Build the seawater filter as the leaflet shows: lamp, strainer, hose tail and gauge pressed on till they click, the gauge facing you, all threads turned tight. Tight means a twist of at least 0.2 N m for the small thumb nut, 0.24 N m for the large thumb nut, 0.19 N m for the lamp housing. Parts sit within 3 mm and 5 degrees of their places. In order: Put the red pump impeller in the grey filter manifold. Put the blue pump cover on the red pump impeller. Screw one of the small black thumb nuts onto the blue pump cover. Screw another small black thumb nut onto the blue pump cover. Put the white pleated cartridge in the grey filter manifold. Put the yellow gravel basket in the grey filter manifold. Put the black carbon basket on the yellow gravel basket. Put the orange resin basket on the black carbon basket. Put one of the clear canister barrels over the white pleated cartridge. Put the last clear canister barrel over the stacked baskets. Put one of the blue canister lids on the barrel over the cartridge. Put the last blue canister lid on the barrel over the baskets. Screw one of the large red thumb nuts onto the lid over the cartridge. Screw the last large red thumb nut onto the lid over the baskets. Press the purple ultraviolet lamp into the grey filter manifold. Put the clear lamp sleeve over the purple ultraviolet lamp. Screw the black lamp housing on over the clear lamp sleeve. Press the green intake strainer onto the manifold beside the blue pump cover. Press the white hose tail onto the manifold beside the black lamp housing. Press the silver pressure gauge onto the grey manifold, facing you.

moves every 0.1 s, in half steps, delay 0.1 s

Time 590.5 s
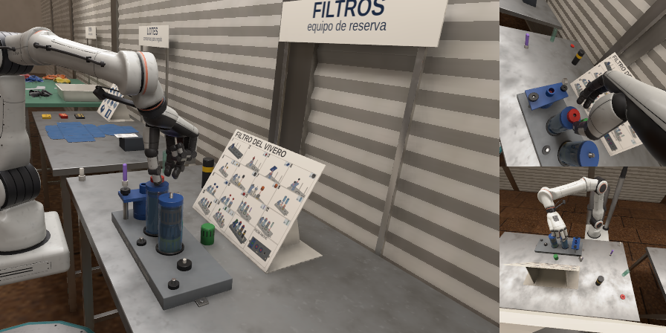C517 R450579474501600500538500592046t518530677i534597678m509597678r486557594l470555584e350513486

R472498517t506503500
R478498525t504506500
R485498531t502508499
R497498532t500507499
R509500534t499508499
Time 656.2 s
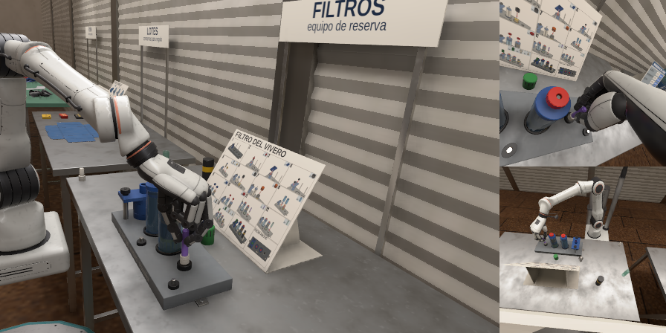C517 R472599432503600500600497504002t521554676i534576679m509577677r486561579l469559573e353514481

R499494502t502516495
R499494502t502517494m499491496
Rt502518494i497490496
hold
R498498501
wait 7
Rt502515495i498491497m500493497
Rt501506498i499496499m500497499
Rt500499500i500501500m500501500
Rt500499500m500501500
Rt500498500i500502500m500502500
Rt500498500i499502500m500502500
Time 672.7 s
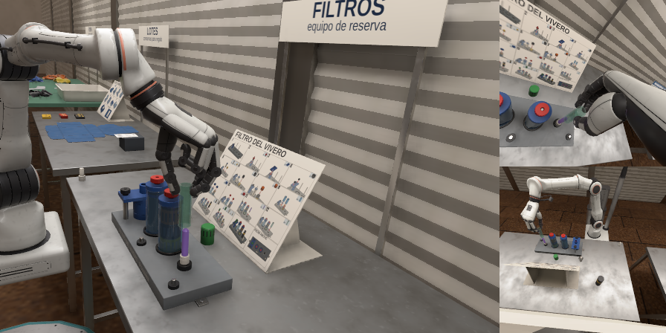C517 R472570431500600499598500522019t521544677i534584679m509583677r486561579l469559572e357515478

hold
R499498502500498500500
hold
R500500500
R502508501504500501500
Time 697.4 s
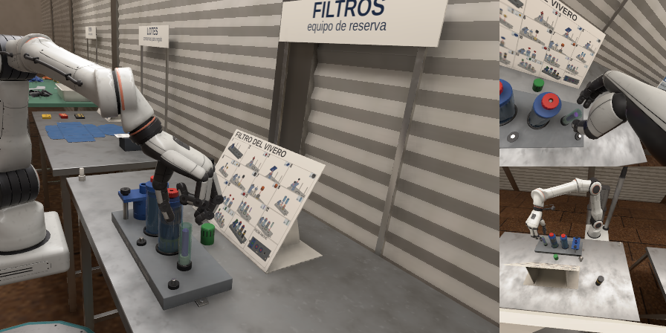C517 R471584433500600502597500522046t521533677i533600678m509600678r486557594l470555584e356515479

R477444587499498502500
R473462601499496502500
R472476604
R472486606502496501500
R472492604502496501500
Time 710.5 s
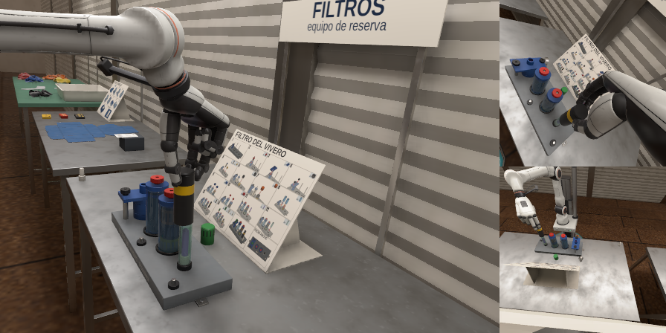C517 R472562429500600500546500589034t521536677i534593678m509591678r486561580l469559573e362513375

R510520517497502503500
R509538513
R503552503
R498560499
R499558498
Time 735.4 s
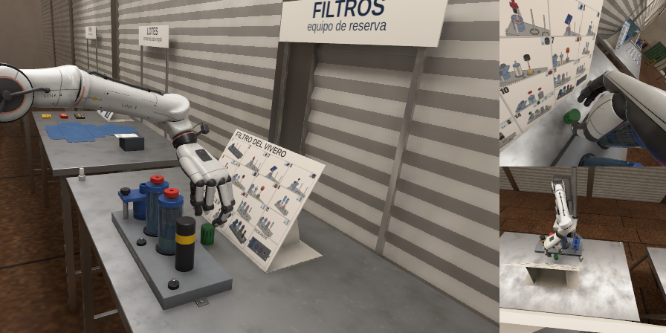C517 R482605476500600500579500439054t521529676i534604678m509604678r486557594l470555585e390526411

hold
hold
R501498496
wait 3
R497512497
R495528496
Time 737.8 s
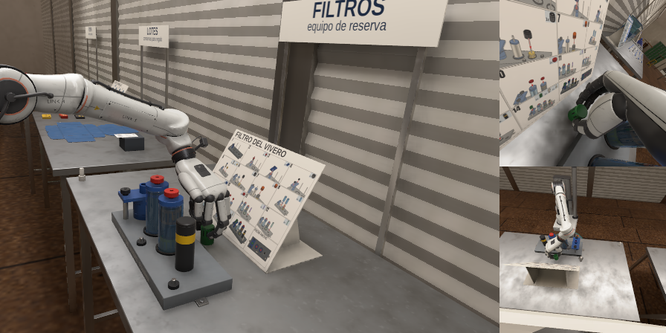C517 R482615475500600500579500439033t521537676i534592678m509591678r486557594l470555585e390526412

Rt500503499i500497499m500498499
Rt501512497i499493498m500496498r500500497l501501497
Rt502518496i499491498m500494497r500500496l501501496
Rr500500496
Rr500500496l501501496
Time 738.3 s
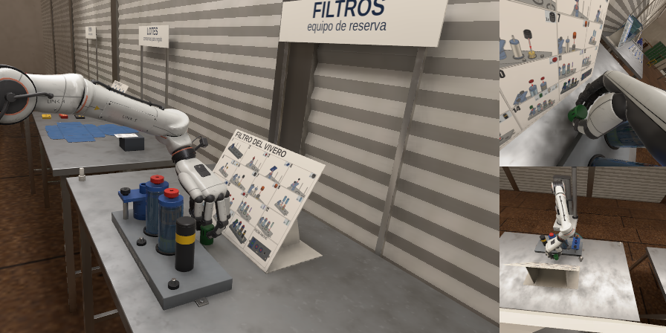C517 R482615475500600500579500439029t521538676i534589678m509589678r486557591l470556582e390526412

Ri498491497m499493497r500500496
Rr500500496l501501497
Rr500501496l500500497
R499494498
R499474498m500494498r500501496l500501497
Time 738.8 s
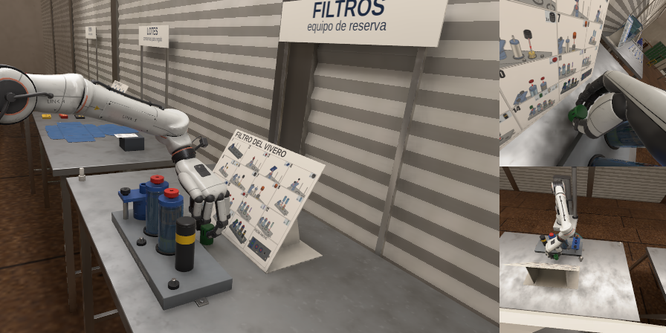C517 R482615475500600500579500439029t521539676i534589678m509588677r486557585l470557577e390526412

R498448501500498500500
R490424514500496500500t502517496m500493498r499501497l500501497
R482412526500496500500r499502498l500501498
R473410538500494500500t502519495i498490497m500492497r499502498
R464416546500492500500t502522494i498488496m500491496l500501499
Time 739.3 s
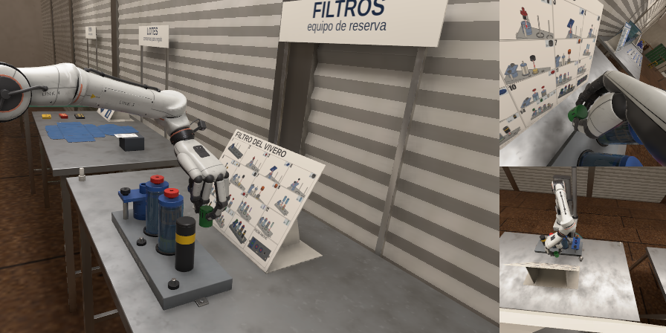C517 R480601478500600500581500441029t521539676i534589678m509588678r486559581l469559573e388525411

R457420550500492500500r500502499
R450426550502492501500t503522494
R435434546502492501500m499491496
R421446536499492502500
R409462522499492502500
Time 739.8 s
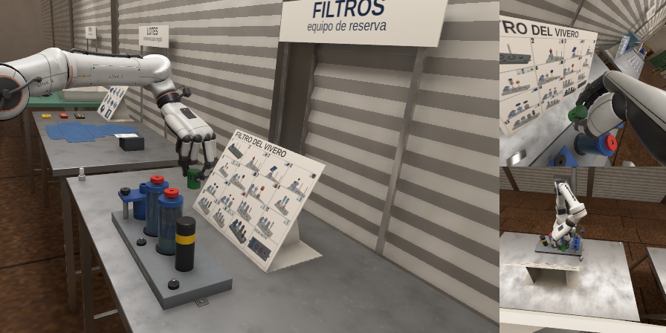C517 R467580492501600501585500447028t521539676i534589678m509588678r486561579l469560572e384526415

R400478507500492500500
R403494497500494500500
R410504493501494502500
R427514494
R444520492499498504500
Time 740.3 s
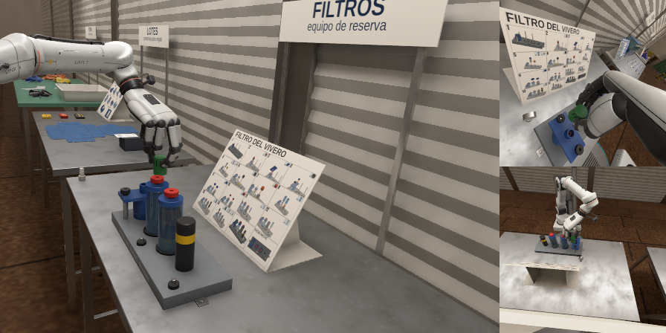C517 R442576495501600501588499453028t521539676i534589678m509588677r486561579l469560572e374520409

R466524495
R482522497499498502500
R495514496
hold
hold
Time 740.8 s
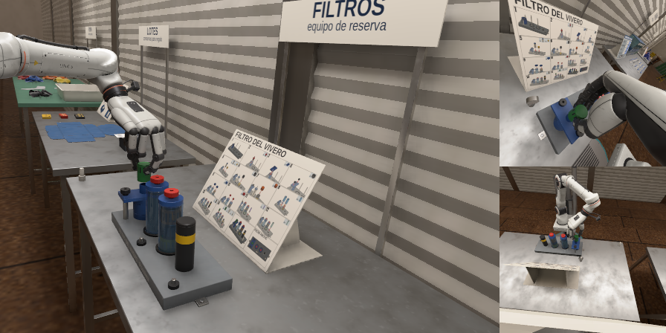C517 R433581494500600501589500454028t521539676i534589678m509588677r486561579l469560572e371519406

R499498498
hold
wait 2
R501500496
R501504496501500498500
R501508496
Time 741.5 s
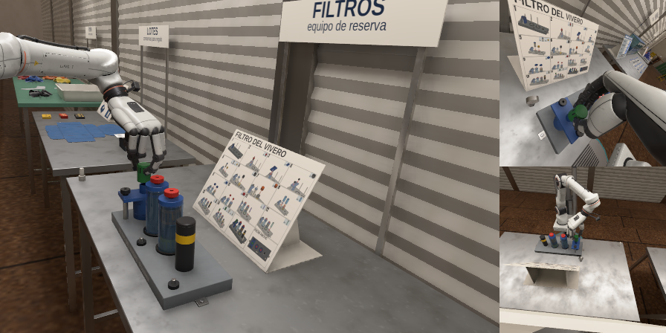C517 R433581494500600500589500454028t521539676i534589678m509588677r486561579l469560572e371519406

R499508498
R499508498
R499508496
R501508496
R501508498
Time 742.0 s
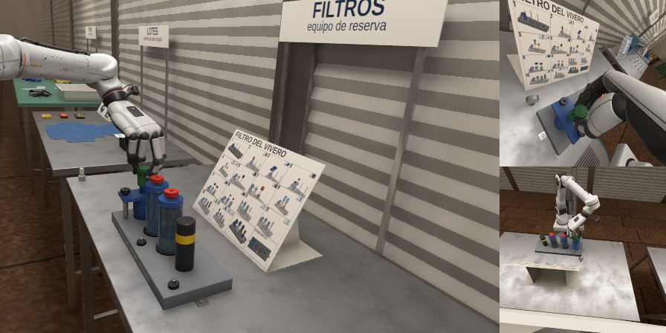C517 R433584494501600501589499454028t521539676i534589678m509588677r486561579l469560572e371519405

R499510498
R499508498
R499508498
R499508498
R499508498
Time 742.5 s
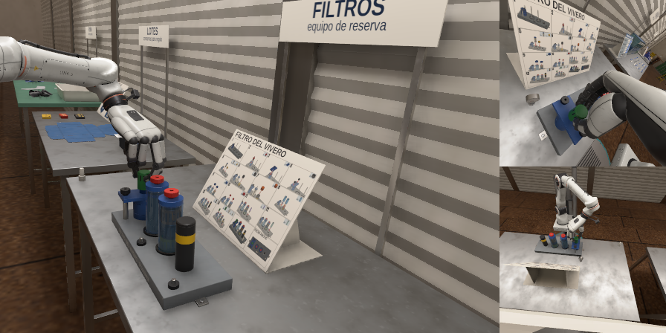C517 R433587494501600500589499454028t521539676i534589678m509588677r486561579l469560572e371519405

R501508498
R501508498
R499508498t503519495i498489497m500493497
R499506498t503516497i498491498m500495499
Rt503517496m500494498
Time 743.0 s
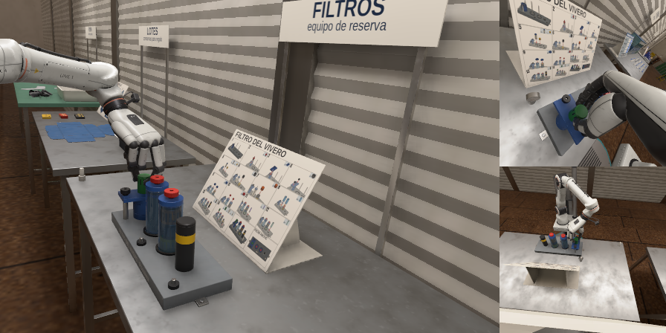C517 R433590494501600500589499454028t521539676i534589678m509588677r486561579l469560572e371519406

Rt503519496i498489497m500492498
Rt504521494i498487496m500491496
Rt504522494m500490496
R501506498t504523493i498486495
R501510498t504524493m499489496
R501516498
R501518498i498486496
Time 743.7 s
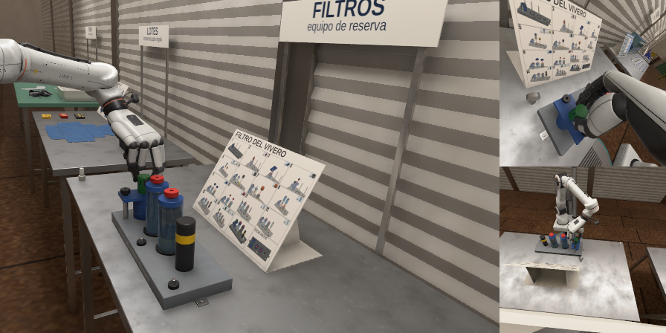C517 R433590494501600501589499454028t521540676i534589678m509588677r486561579l469560572e371519405

R499520498
R499522498t503524493i498487496m500489496
hold
R500522500
hold
R498524499
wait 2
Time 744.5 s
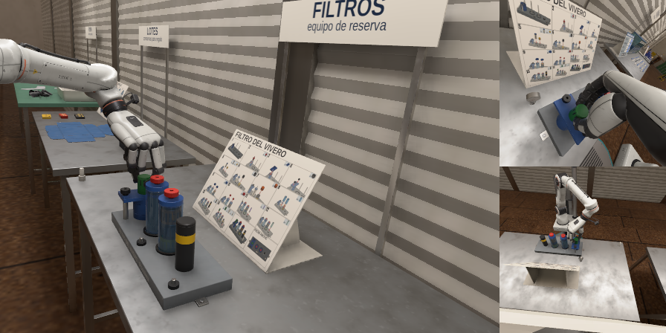C517 R433590494502600501589499454027t521540676i534589678m508588677r486561579l469560572e371519405

R498522499
R498516499
R500512500
R500506500
R498500499
R498496499
R500492500
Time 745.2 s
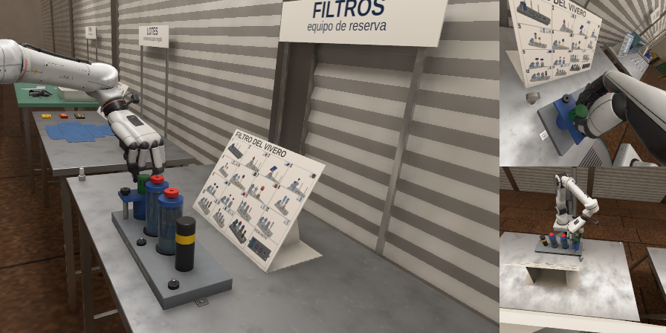C517 R433590494501600501589499454028t521540676i534589678m508588677r486561579l469560572e371519406

hold
R499492498
hold
hold
R499498498
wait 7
Rt502522494
Rt501511498i499494499m500495498
Rt500499500i500501500m500500501
Rm500501500
Rt500499500i500501500m500501500
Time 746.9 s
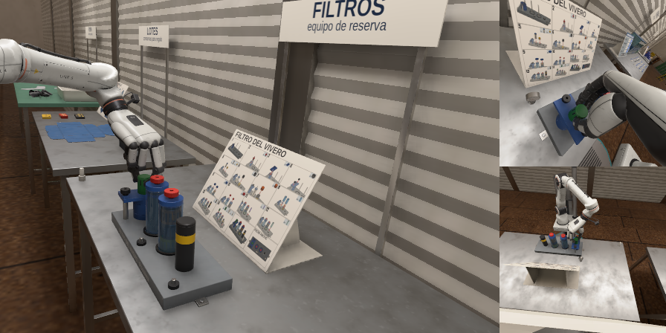C517 R433590494501600501589499454030t521538676i534591678m508589678r486561579l469560572e371519405

Rt500498500i500502500m500502499
Rt500497500i500503500m500503500
Rt500492500i499510500m500512500r500500504l500500503
Rt500495500m500512500r500499506l501497507
R501498496i500506500m500507500r500498505l502495507
Ri500501500r500497508l501497507
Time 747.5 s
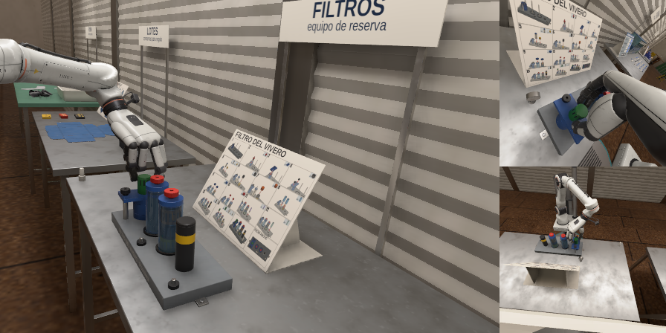C517 R433590494501600501589499454049t521531676i533601678m508602678r486560584l469558577e371519405

Rr500499505l500500504
Rr499501504l500501504
Rr500500503
Rr500498504
Rl501499501
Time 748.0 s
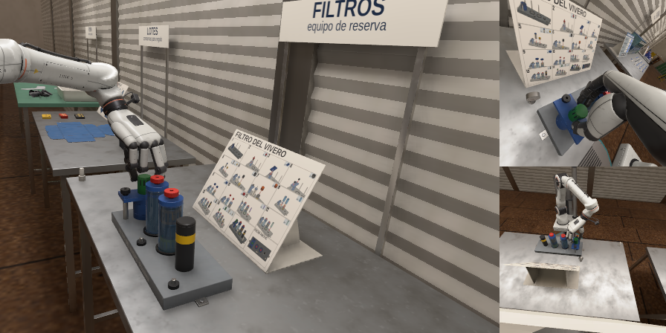C517 R433590494501600501589500454049t521531676i534601678m508602678r486559592l469556584e371519405

R501482498
R500456500i500498500
R483444516500494500500
R458452538500488500500t501507499i500495499m500496499r500500498l500500499
R438474557500482500500t500502501i500498500m501497500r500500499l501500500
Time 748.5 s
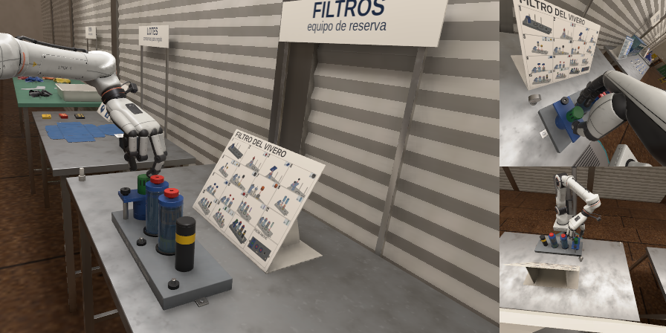C517 R431581496501600501590500457048t521532676i534600678m508602678r486557594l470555585e370519406

R429494565500476500500t501505499i500496499m500497499l500500499
R426506570500472500500t501512497i499493498m500494498r500501497l500501497
R423510572502468501500t500499500i500501500m500499500r500500501l500500501
R423514572501466502500t499496501
R424516570501464502500
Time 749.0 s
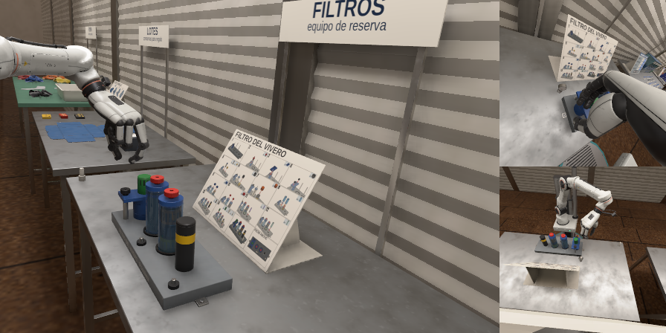C517 R412581515501600500598499480035t522540675i533595677m509596677r486557592l470556583e366522413

R427518566502464501500
R427518566504464501500
R427520566503464503500
R429520567503464503500
R429522565504462501500
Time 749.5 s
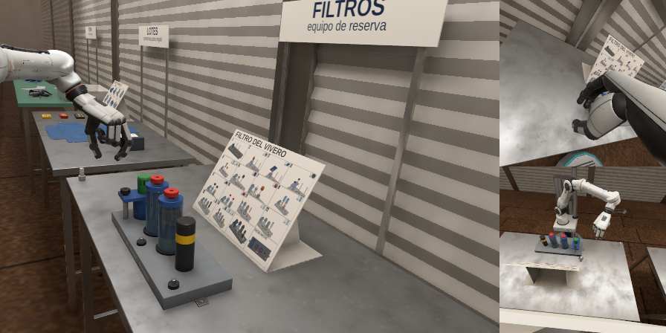C517 R392586534501600499599500513041t521535676i534598678m509598678r486557594l470555585e361525421

R429522567504462501500
R426524568503464503500
R426524568503464503500
R427526566504466501500
R426526568504468501500
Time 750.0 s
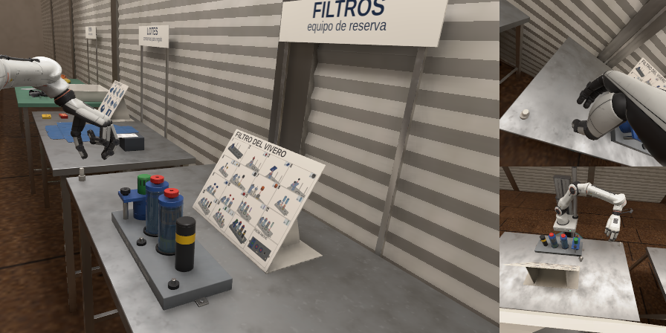C517 R373593552500600499589500545041t521535676i534598678m509598678r486557594l470555585e356532429

R429530565504472501500
R434530562503474503500
R443528552503480503500
R455526541502486501500
R467524528504490501500
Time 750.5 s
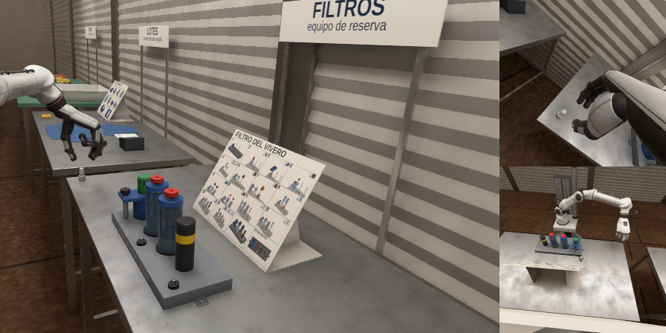C517 R356600569500600499577500564041t521535676i534598678m509598678r486557594l470555585e351543441

R480522517504494501500
R491514508503496503500
R495506503501498502500
hold
hold
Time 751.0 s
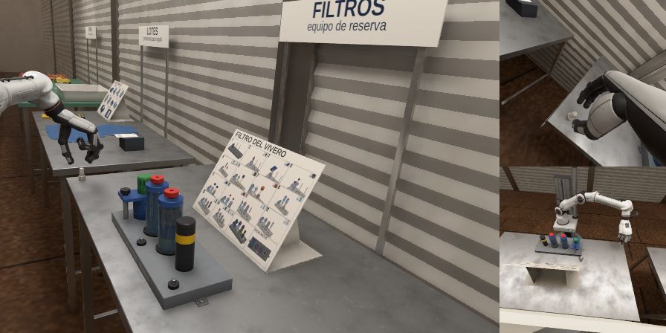C517 R352605572500600500574500567041t521535676i534598678m509598678r486557594l470555585e349548444

hold
R502514499
R502532499
R502544499501500498500
R501544498
R499544498
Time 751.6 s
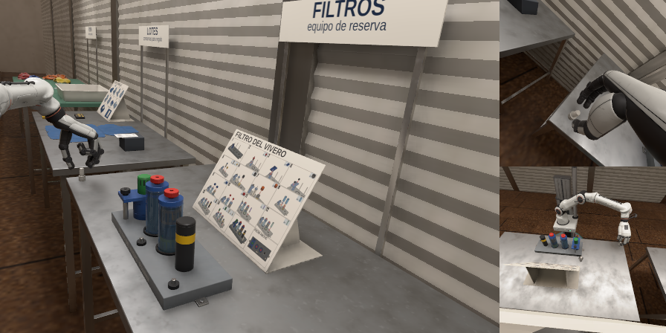C517 R353611573500600500574500567041t521535676i534598678m509598678r486557594l470555585e349548444

R499540498t500502500i500498500m500498500
R501530498t501504500r500500499l500500499
R501520498t500501500r499500500l501500500
R501510496t500505499i500497499m500498499r500500499l500500499
Rt501511498i499494499m500495499r500500496l501501497
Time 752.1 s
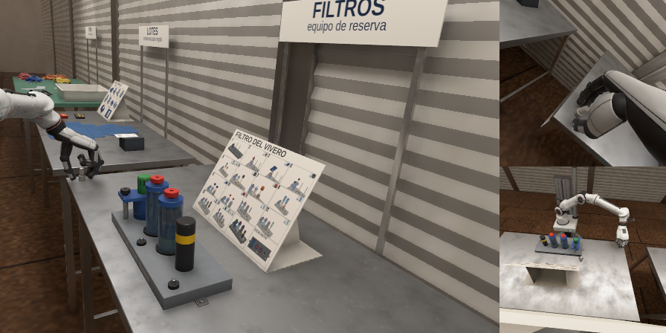C517 R353621573501600500574500567037t521538676i534596678m509596677r486557594l470555584e349548445

Rt500501500i500499500m500499500r500501500l501500500
Rt500503500i500498500m500498500r500501498l501500498
Rt499498502i501499501m500498501r500500502l500500502
Rt500501501i500497501m500497501
Rt500502501i500497501m500497501r500500502l500500502
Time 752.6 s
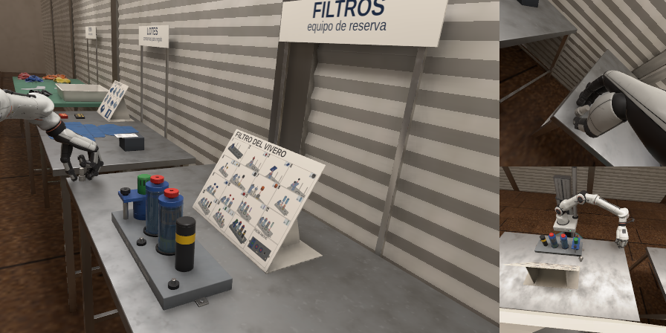C517 R353621573500600500574500567028t522543676i533592678m509592677r486557592l470556583e349548445

Rt500505500i500494500m500495500
Ri500494500m500495500
Rt500505500i500493500m500495500
Rt500501500i500494500m500495500
Ri500497499m500499499
